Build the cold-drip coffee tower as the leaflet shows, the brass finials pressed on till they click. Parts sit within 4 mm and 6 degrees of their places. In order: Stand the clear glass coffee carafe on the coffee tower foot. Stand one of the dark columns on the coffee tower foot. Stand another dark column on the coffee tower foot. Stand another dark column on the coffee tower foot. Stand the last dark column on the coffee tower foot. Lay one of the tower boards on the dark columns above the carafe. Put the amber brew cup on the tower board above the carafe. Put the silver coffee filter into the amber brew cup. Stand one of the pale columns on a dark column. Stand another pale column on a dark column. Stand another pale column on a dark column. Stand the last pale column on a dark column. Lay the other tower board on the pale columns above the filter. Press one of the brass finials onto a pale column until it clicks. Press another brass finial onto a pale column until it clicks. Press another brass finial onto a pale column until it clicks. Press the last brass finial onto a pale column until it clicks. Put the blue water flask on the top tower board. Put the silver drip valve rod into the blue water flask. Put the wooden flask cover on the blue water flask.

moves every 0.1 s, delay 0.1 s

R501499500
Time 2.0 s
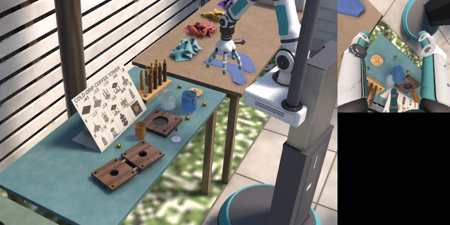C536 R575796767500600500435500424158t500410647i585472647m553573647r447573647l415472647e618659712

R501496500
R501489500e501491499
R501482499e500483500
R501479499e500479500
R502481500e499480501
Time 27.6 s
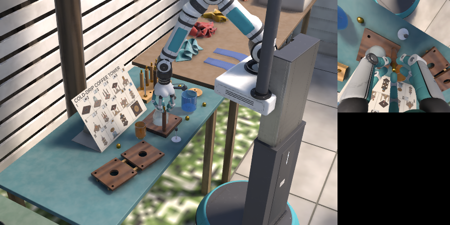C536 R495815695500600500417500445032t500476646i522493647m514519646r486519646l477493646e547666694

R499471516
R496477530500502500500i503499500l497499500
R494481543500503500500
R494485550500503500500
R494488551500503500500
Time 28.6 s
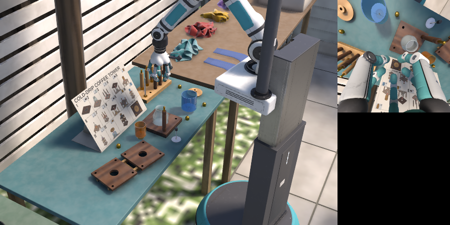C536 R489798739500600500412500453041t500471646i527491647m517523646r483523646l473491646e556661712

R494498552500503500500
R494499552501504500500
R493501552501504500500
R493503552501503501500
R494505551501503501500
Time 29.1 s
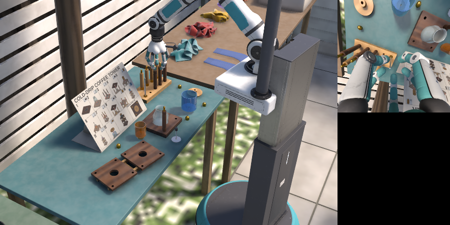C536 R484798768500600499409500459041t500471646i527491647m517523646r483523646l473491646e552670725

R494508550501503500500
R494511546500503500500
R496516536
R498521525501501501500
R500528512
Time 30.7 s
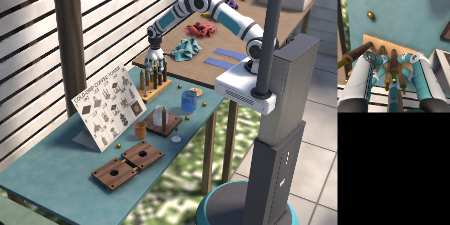C536 R481824794500600500407500463041t500471646i527491647m517523646r483523646l473491646e543697744

R500499500i499501500m499499500r501499500l501501500
Rt500504500i495502500m497496500r503497500l505502500
Rt500507500i492503500m495494500r505494500l508503500
Rt500510500i490503500m494492500r506492500l510503500
Rt500511501i489503500m493491500r506491500l511503500
Rt500510501i495502500m497496500r506492500l505502500
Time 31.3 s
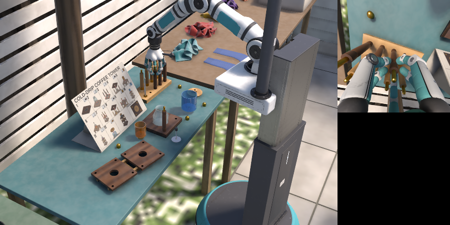C536 R480824794500600500407500463028t500478646i520493647m513518647r487518647l480493647e543697744

Rt500504500i494502500m497495500r503496500l506502500
Rt500504496i492503495m495493495r504494495l508503495
Rt500511492i482506489m489484489r510485489l517505489
Rt500516490i477507484m486480484r513481485l523507484
Rt500518489i475508482m484478482r515479483l525508482
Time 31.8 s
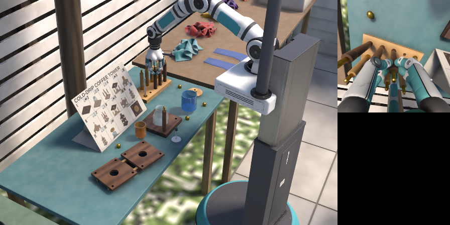C536 R480824794500600500407500463017t500484646i515495647m510513647r490513647l485495647e543697744

Rt500519488i473509480m483477480r517478481l527509480
Rt500520487i472509479r517478480
Rm483476479
hold
R501497500
R501490500
R501482500
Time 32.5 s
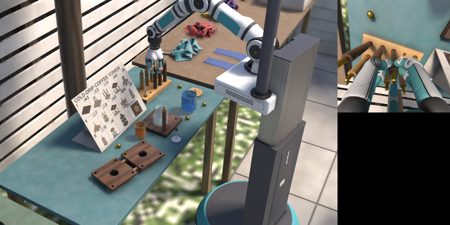C536 R480823794500600500407500463015t500485646i515495646m509513646r490513646l485495646e543697744

R502474498
R501470493
R499472478
R497477463
R495482453
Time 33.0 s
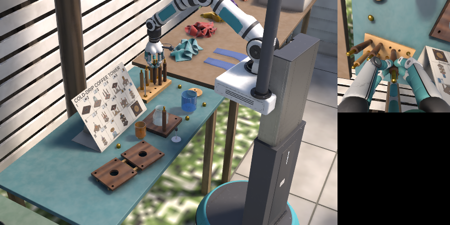C536 R480810788499600500407499463015t500485646i515495646m509513646r490513646l485495646e546687740

R494487449
R494492447
R495494448
R495496448
R495498447
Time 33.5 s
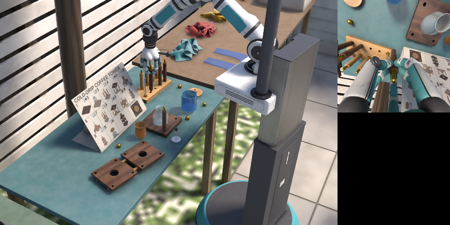C536 R476804759499600501407500464015t500485646i515495646m509513646r490513646l485495646e546676725

R495500447
R494502447
R494505447
R495507448
R495510452
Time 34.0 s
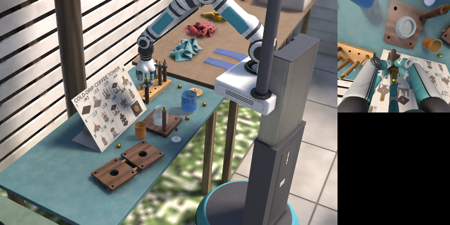C536 R471806729500600501407500463015t500485646i515495646m509513646r490513646l485495646e543673711

R496513456
R497517466
R498518478r518479481l527509480
R500515489
R501509497
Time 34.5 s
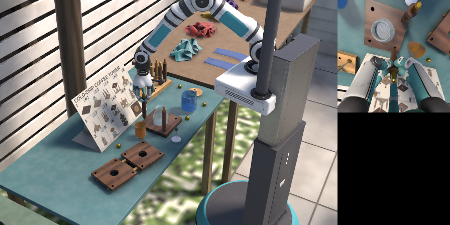C536 R469815710500600500407500463015t500485646i515495646m509513646r491513646l485495646e538677702

R502504500
hold
hold
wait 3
R502502499
R503506498
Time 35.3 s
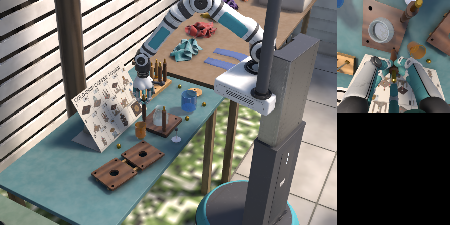C536 R469818710499600500407500463015t500485646i515495646m509513646r491513646l485495646e536678702

R503509499
R502510500
R501511501
R501510501
hold
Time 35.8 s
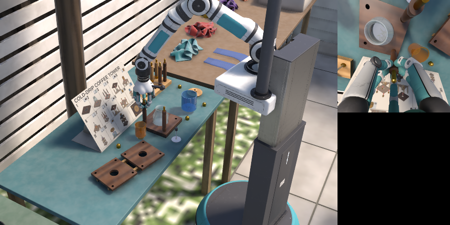C536 R469824710500600500407500463015t500485646i515495646m509513646r491513646l485495646e534681702

R501500500
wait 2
Rt500510494i485505491m490487491r510488491l515505491
R502500500t500499500i499500500m500499500r500499500l501500500
Ri501500500m500501500r500501500l499500500
hold
Rt500500499i500500499m500500499r500500499l500500499
Rt500499499i500500499m500500499r500500499l500500499
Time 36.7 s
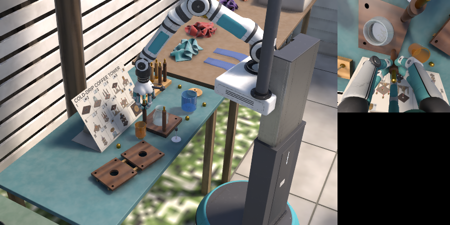C536 R469824710499600500407500463019t500483646i517494647m511515647r490515647l483494647e534682702

Rt500495500i504499500m503504500r497504500l495498500
Rt500493501i507498500m504505500r496505500l494498500
Rt500495501m503504500
Rt500499500i503499500r499502500
Rl499500500
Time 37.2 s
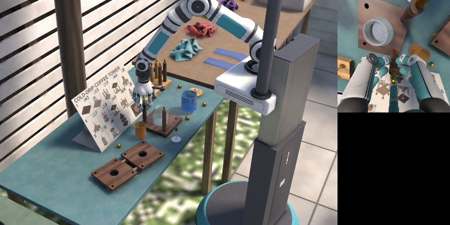C536 R469825710500600500407500463031t500476646i522493647m514519646r486519646l478493646e533682702

hold
hold
R501491500m500499500
R501481500
R501472500
R502466501t500497500i502500500m501502500r499502500l498499500
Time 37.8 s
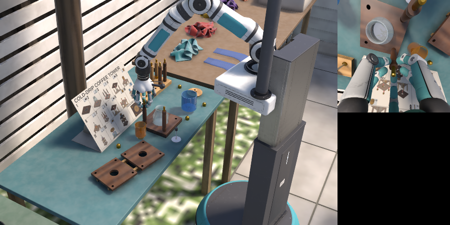C536 R469819710499600500407499463031t500477646i523492647m514519646r486519646l477493646e535680702

R503466506t500494500i505499500m503505500r497504500l495498500
R504470513
R506476527500501499500i503499500
R509480541
R510484548
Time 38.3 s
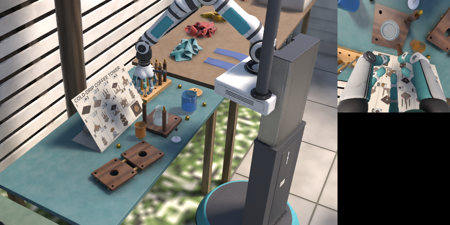C536 R471803719500600500407500464041t500471646i527491647m517523646r484523646l473491646e543671704

R511487549
R511491550
R511493550
R511494550
R511495551
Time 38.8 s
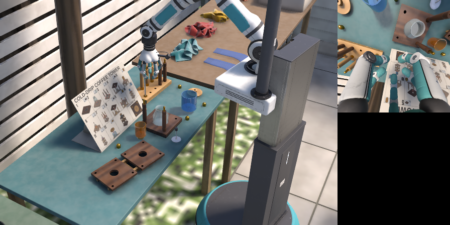C536 R476798746500600500407500464042t500471646i528491647m517524646r483523646l472491646e548669716

R511497551
R511499551
R511500550
R511501550
R511503550
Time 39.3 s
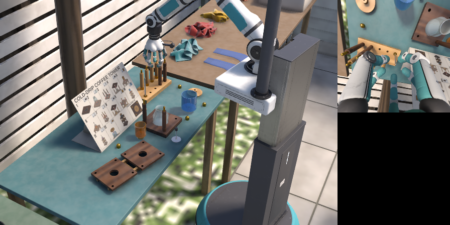C536 R482798775500600500407500464042t500471646i528491647m517524646r483523646l472491646e550673729

R511505550
R510508548
R510512544
R508517534
R506521522
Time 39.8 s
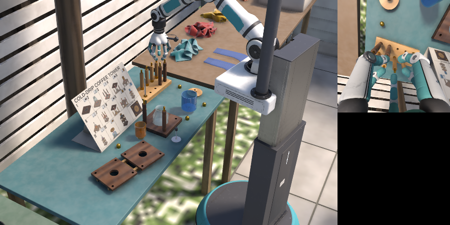C536 R487803801500600500407500464042t500471646i528491647m517524646r483523646l472491646e551684742

R503528510
R501534502
R501533500
R501527500
R502518500
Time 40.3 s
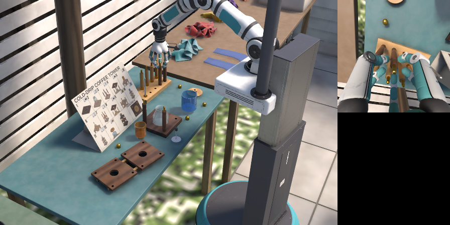C536 R488820805500600500407500464042t500471646i528491647m517524646r483523646l472491646e548695748

R502510499
R501503500
hold
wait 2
R500499499
R499499499t500501500i498500500m499499500r500499500l501501500
